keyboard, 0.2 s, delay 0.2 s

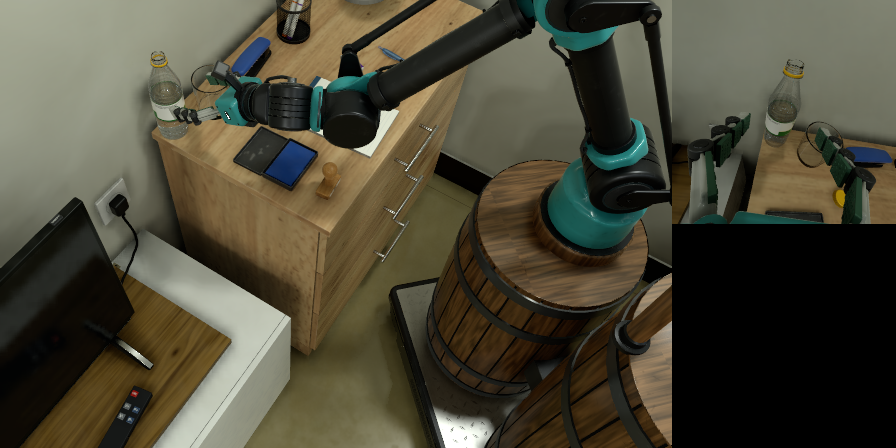R -209 949 869, -73 47 49, 56 -1 83, 94. Camera 1864, 6 85 53, 100 -7 0

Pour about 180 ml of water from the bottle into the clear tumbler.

> a14 f9 w8 x10
